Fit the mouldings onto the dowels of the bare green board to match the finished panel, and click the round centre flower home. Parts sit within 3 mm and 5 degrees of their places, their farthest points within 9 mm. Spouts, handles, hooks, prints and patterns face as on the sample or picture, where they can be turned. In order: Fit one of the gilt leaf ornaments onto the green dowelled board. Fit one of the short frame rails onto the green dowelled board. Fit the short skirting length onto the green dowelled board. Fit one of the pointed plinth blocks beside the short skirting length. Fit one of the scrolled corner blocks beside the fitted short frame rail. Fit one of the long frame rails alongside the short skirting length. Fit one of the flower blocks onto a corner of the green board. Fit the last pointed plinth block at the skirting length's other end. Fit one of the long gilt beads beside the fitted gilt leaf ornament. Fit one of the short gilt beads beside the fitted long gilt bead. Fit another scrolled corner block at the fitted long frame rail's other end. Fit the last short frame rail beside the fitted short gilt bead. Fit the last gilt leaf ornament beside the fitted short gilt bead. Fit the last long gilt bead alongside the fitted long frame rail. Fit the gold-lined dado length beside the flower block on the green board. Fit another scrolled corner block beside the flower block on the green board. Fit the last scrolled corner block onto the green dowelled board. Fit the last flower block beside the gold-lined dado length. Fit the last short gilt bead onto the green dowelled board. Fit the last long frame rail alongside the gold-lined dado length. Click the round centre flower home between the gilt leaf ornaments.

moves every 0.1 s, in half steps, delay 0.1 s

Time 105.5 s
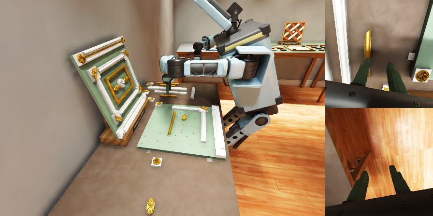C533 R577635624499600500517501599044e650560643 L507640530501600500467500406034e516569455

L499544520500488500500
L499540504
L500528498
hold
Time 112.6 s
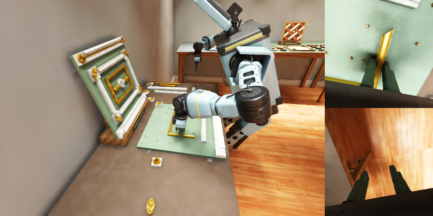C533 R577635624499600500517501599044e650561643 L519651415500600502478502402016e570570362

hold
L500506498500500500500
L498502498500500500519
L498500498
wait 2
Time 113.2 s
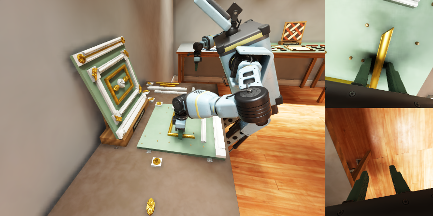C533 R577635624499600500517501599044e650561643 L519651414500600502478501402034e570570362

L500498500
L500488500
L500478500
L500466500
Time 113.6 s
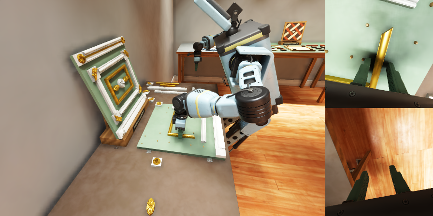C533 R577635624499600500517501599044e650561643 L519650414499600502478501402034e571570362

L501460504500500500538
L496460517500494500500
L493464535500486500500
L488472558500480500500
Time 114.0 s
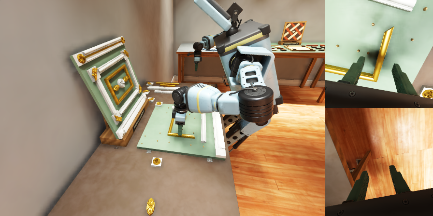C533 R577635624499600500517501599044e650561643 L518641417499600502481501402066e572569361

L482478579500472500500e426482532
L475484600500464500500
L471486613500460500500
L469490619500458498500
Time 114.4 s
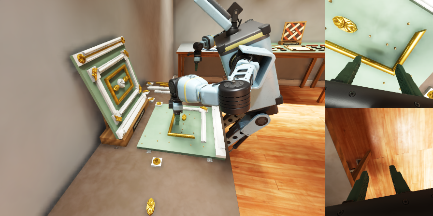C533 R577635624499600500517501599044e650560643 L514637435499600501504501400072e557566368

L467492617500456500500
L465494618502456500500e410488595
L465496616502456500500e419488602
L461496616500456500500e427494607
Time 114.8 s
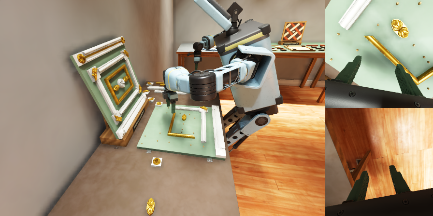C533 R577634624499600500517501599044e650560643 L507635461500600501535501406072e534564387

L459500614500458500500e438502609
L455502613502458500500e450504608
L450504612502458502500e459504612
L446504610500458502500e467510615
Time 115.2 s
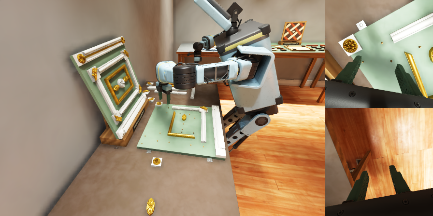C533 R577635624499600500517501599044e650561643 L497635486501600501564500423072e520563410

L444506606500458500500e477516614
L437510603500456500500e486518621
L431510600500458502500
L433516586500462502500
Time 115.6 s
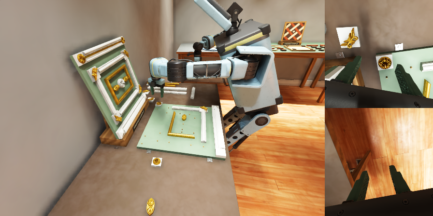C533 R577635624499600500517501599044e650560643 L484637509501600500585499447072e515566436

L438524567502468502500
L450532547502476502500
L464536529500484502500
L480538513500492502500
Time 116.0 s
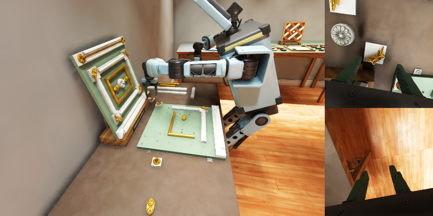C533 R577635624499600500517501599044e650560643 L472642523501600501594500467072e517572460

L492536501
L497522496
hold
hold
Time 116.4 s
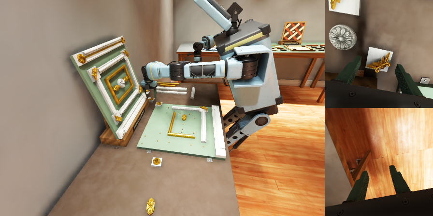C533 R577635624499600500517501599044e650560643 L471648524500600501595500469072e519577465

hold
L500502500
L500508500498500500500
L500510500
L500510500
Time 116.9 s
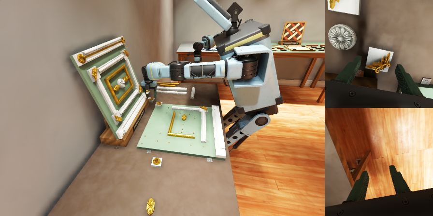C533 R577635624499600500517501599044e650560643 L471649524500600500595500469072e519577465

L500512500
L500512500
L500510500
L500510500
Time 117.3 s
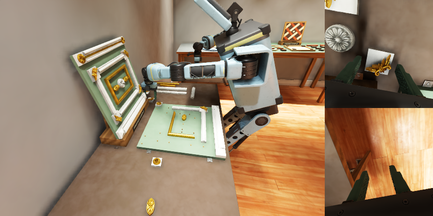C533 R577635624499600500517501599044e650560643 L471651524500600500595500469072e520579466

L500512500
L498512500
L500510500
L500510500
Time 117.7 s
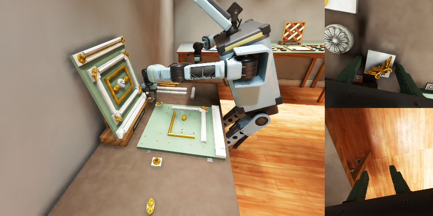C533 R577635624499600500517501599044e650560643 L471654524500600500595500469072e520580467

L500508500
hold
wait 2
L500500500500500500471
hold
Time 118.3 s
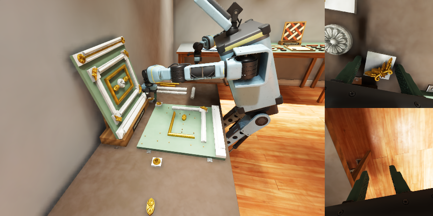C533 R577635624499600500517501599044e650560643 L471655524500600500595500469072e520581468

hold
hold
hold
hold
L500492500
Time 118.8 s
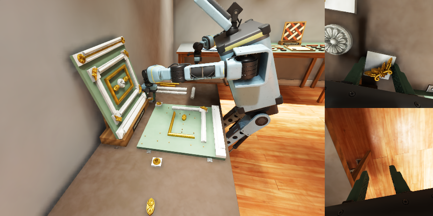C533 R577635624499600500517501599044e650560643 L471655524500600500595500469053e520581468

L500478500
L498462500
L498452500
L505446493
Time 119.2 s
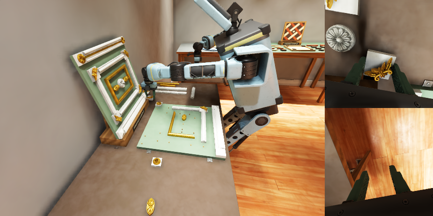C533 R577635624499600500517501599044e650560643 L471649524500600500595500469053e520579466

L520450481
L533460463
L549470445500498498500
L563478429
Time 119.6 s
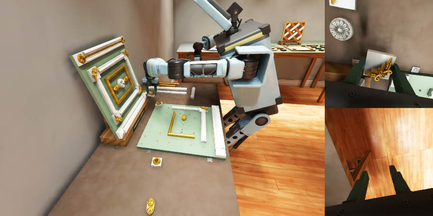C533 R577635624499600499517501599044e650560643 L476640518499600500595501469053e516571456

L572484418500498498500
L577488409e505472384
L578492403500498498500
L577494399500498498500
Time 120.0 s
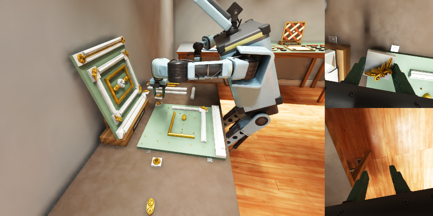C533 R577635624499600499517501599044e650560643 L492636500500600500595501470053e515565431

L575496395500498498500
L573498393500498498500
L571498394498498498500
L566498392498498498500e558494393
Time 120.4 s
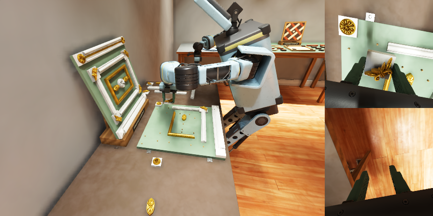C533 R577635624499600499517501599044e650560643 L506635480500600501596500472053e522563406

L564500391e569496396
L562502389500498498500e583506396
L560502387500496500500e601512394
L557504385
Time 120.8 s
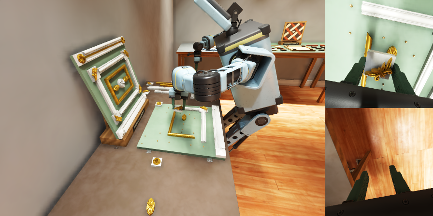C533 R577635624499600499517501599044e650561643 L522635454500600501596500473053e537563383

L553506386498498498500
L549506384498498498500
L547506383
L547508381498498500500
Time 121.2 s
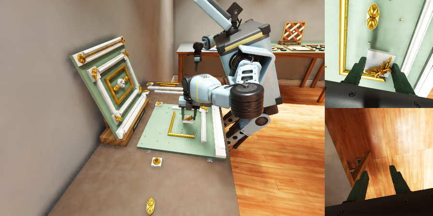C533 R577635624499600499517501599044e650560643 L533636429500600501597500475053e565567364

L543508383e660526473
L538512388500498500500e646524489
L531516399500496500500e617518503
L525520418e586508507
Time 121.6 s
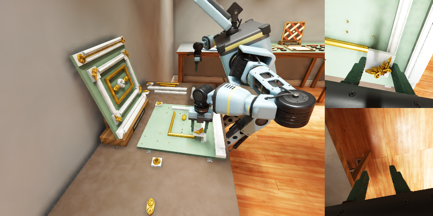C533 R577635624499600499517501599044e650560643 L542638405499600501597501476053e599573357

L516524441e551506507
L509528464
L504528483
L501522496
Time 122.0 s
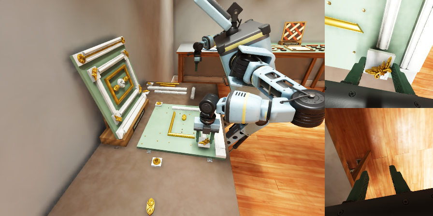C533 R577635624499600499517501599044e650561643 L545643393499600501597501477053e613574358

hold
hold
hold
L500500500496500501500
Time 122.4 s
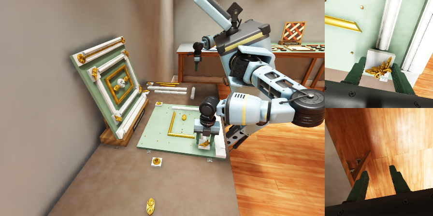C533 R577635624499600500517501599044e650561643 L545645393499600500597501477053e612574358

L498500500490498501500
L498502500490498501500
L500506502494500501500
L500510502
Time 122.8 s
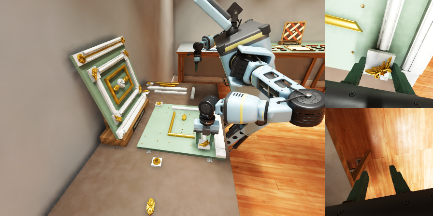C533 R577635624499600500517501599044e650561643 L545646393499600495598500478053e611573358

L500508502
L500506502
L500508502
L500508500
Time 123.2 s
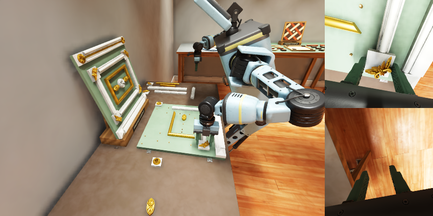C533 R577635624499600500517501599044e650561643 L545648394498600494597500478053e610573358

L500508500
L500510500
L500512500
L500516500
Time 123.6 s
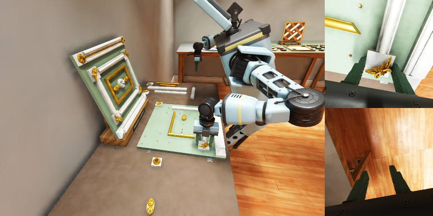C533 R577635624499600500517501599044e650560643 L545649394498600494598500478053e609573358

L500518500
hold
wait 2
L500506500500500500500
L500502498500500500519
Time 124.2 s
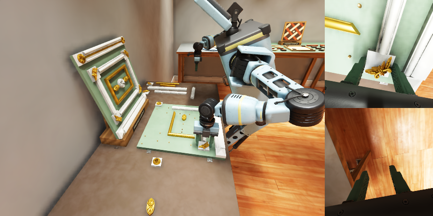C533 R577635624499600499517501599044e650561643 L545650394498600494598501478053e609573358

L500500498
hold
hold
L500498500
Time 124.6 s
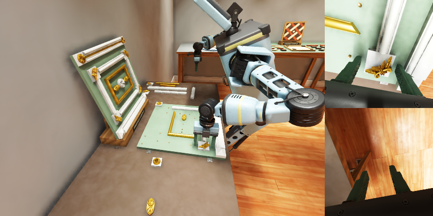C533 R577635624499600500517501599044e650561643 L545650394498600494598501478072e609573358

L500490500
L500480500e512506500
L502472500
L499466504500502500472
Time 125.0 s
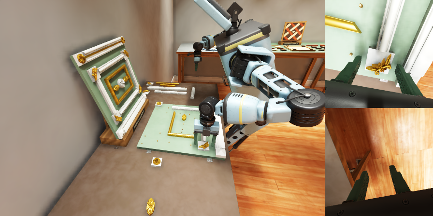C533 R577634624499600500517501599044e650560643 L545646394498600494598501478072e610573358

L494466517500510500500
L486468534500520500500
L475476558500532500500
L468482577502546498500
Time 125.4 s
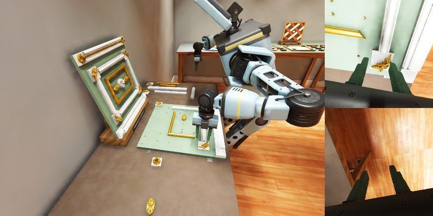C533 R577635624499600500517501599044e650560643 L544640397497600494595501470044e608573358

L463486598502558498500
L460488612502564500500
L462490620502568500500
L466492620502568498500
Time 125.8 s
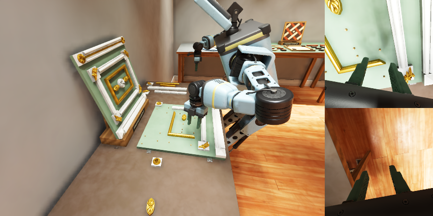C533 R577635624499600500517501599044e650560643 L535636421496600497571501430044e584570358

L468494621502568498500e353480562
L472496623502570500500e361476577
L476494622502570500500e373478592
L480496622502568498500e386482600
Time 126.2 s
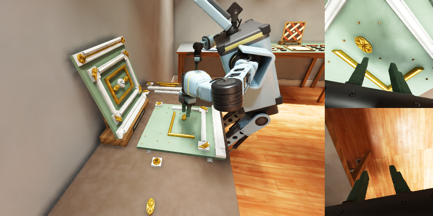C533 R577635624499600500517501599044e650560643 L529635447496600499526500404044e552565371

L486498625502568498500e397486609
L492500624500568500500e410490615
L499498625500568500500e423494621
L505500624500568498500e437496619
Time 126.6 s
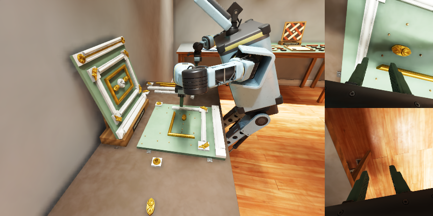C533 R577635624499600500517501599044e650560643 L526635474497600501475500403044e528562395

L512502623500570498500e450500624
L520504622502570500500e462502624
L530504621502568500500
L538504618500568500500
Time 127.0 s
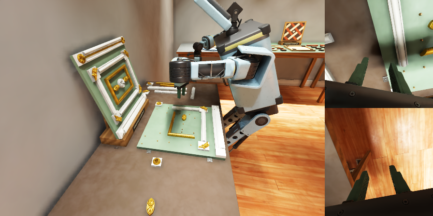C533 R577635624499600500517501599044e650560643 L529636501499600502430501429044e517562422

L547504613500568500500
L557508609500570498500
L566508604500570500500e516508621
L573508597500568500500e524506616
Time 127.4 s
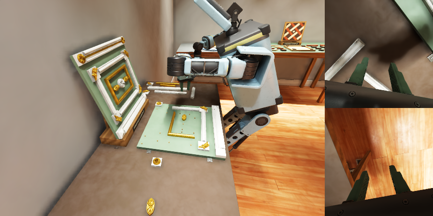C533 R577635624499600500517501599044e650561643 L540637525501600501404501473044e515565449

L573516581500560500500
L565526564500550500500
L550532546500538500500
L536538529500526500500
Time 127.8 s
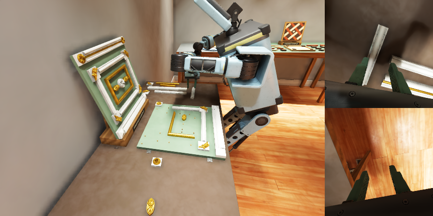C533 R577635624499600500517501599044e650561643 L554640540501600500401501512044e521567472

L518540514500514500500
L504538503
L498526500
hold
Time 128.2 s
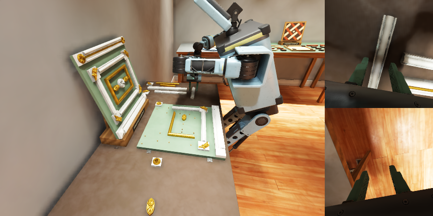C533 R577635624499600500517501599044e650561643 L559649544501600500403501525044e524573478

hold
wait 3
L500504500
L500508500
L500510500502500502500
